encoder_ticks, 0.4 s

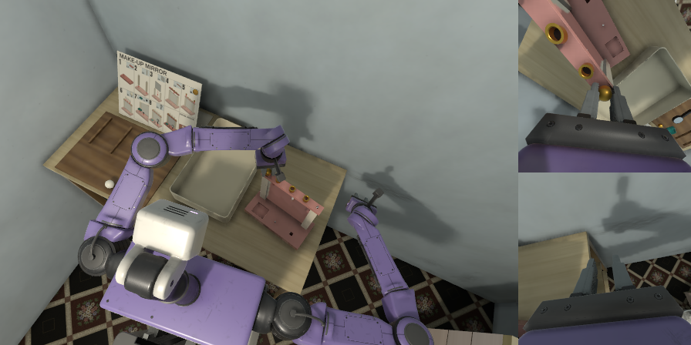R joints 83 89 81 114 -121 -51 -110, 553 -441 925, 70 -12 -71, -17 -98 -1, 30. L joints 111 1 76 72 83 102 -120, 497 -77 1038, 1 0 -100, -42 91 0, 24. Torso joints 751. Base. Camera 45 -143 1935, 44 10 -89, 30 -95 4
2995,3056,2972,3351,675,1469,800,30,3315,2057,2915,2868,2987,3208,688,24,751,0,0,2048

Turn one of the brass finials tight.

2995,3056,2972,3351,675,1469,801,30,3327,2056,2900,2873,3006,3195,106,18,751,0,0,2048
